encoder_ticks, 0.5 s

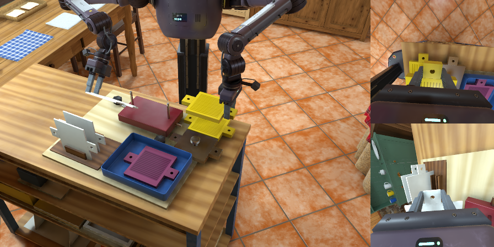R joints 57 86 -61 134 -67 -43 59, 465 -352 187, 64 -23 -74, -69 26 -67, 43. L joints 115 35 -123 95 -70 18 37, 515 199 164, 0 0 -100, 94 -35 0, 44. Torso joints 784. Base. Camera 1584 166 1052, -74 -10 -67, -11 99 -2
2693,3028,1353,3573,1283,1561,2715,43,3354,2451,648,3133,1247,2254,2466,44,784,0,0,2048

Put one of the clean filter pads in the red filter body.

2960,2937,1159,3551,1104,1702,2863,32,3355,2455,649,3134,1248,2257,2465,33,784,0,0,2048
